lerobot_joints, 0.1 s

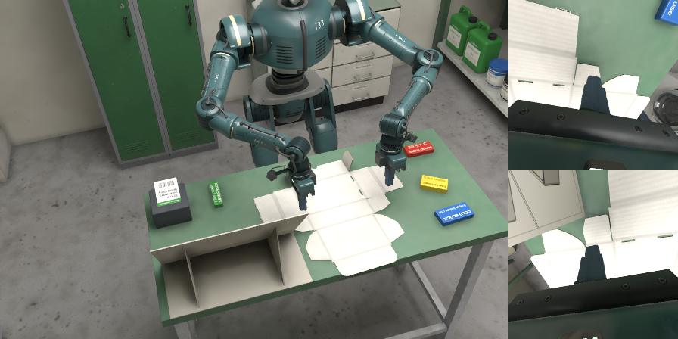R joints 78 30 -86 77 73 -78 -43, 574 -153 908, 17 2 -98, -98 -3 -17, 0. L joints 79 29 -89 79 74 -78 -36, 564 142 908, 16 0 -99, 99 3 16, 0. Torso joints 424. Base. Camera 1575 -505 2122, -70 15 -70, 26 96 -6
{"right_j1.pos": 77.8, "right_j2.pos": 29.6, "right_j3.pos": -86.4, "right_j4.pos": 77.4, "right_j5.pos": 73.3, "right_j6.pos": -78.0, "right_j7.pos": -42.9, "right_grip.pos": 0, "left_j1.pos": 79.0, "left_j2.pos": 28.9, "left_j3.pos": -88.6, "left_j4.pos": 79.3, "left_j5.pos": 74.0, "left_j6.pos": -78.4, "left_j7.pos": -36.4, "left_grip.pos": 0, "t1.pos": 423.9, "forward.pos": 0.0, "left.pos": 0.0, "turn_left.pos": 0.0}

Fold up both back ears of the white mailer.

{"right_j1.pos": 77.6, "right_j2.pos": 29.2, "right_j3.pos": -87.3, "right_j4.pos": 76.7, "right_j5.pos": 72.2, "right_j6.pos": -78.4, "right_j7.pos": -42.6, "right_grip.pos": 0, "left_j1.pos": 78.7, "left_j2.pos": 28.1, "left_j3.pos": -89.6, "left_j4.pos": 78.7, "left_j5.pos": 72.6, "left_j6.pos": -78.7, "left_j7.pos": -35.5, "left_grip.pos": 0, "t1.pos": 423.9, "forward.pos": 0.0, "left.pos": 0.0, "turn_left.pos": 0.0}
